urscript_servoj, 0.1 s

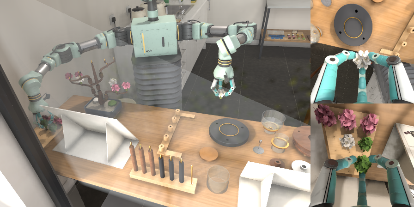R joints 90 63 -101 51 -113 93 91, 510 -628 843, 4 -4 -100, 66 75 0, 34, tips 0 -25 146, 22 12 146, -22 13 146. L joints 101 52 -95 95 -120 114 -61, 513 315 957, 0 -1 -100, 40 -91 1, 34, tips 0 25 146, 23 -13 146, -21 -12 146. Torso joints 303. Base. Camera 1466 24 1577, -82 -4 -57, 1 100 -8
servoj([1.5650, 1.0970, -1.7627, 0.8869, -1.9661, 1.6267, 1.5963]) # right
rq_move(194) # right
set_thumb([0.000, -0.025, 0.146]) # right
set_index([0.022, 0.012, 0.146]) # right
set_middle([-0.022, 0.013, 0.146]) # right
servoj([1.7712, 0.9061, -1.6547, 1.6613, -2.0965, 1.9892, -1.0560]) # left
rq_move(194) # left
set_thumb([0.000, 0.025, 0.146]) # left
set_index([0.023, -0.013, 0.146]) # left
set_middle([-0.021, -0.012, 0.146]) # left
set_torso([0.303])
set_base([0.000, 0.000, 0.0000])

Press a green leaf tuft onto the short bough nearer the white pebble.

servoj([1.7248, 1.2402, -1.7978, 1.1537, -2.0804, 1.7797, 1.6953]) # right
rq_move(220) # right
set_thumb([0.000, -0.012, 0.141]) # right
set_index([0.005, 0.003, 0.138]) # right
set_middle([-0.004, 0.003, 0.138]) # right
servoj([1.7709, 0.9059, -1.6548, 1.6604, -2.0965, 1.9889, -1.0565]) # left
rq_move(221) # left
set_thumb([0.001, 0.012, 0.141]) # left
set_index([0.007, -0.002, 0.138]) # left
set_middle([-0.010, -0.005, 0.141]) # left
set_base([0.000, 0.000, -0.0001])
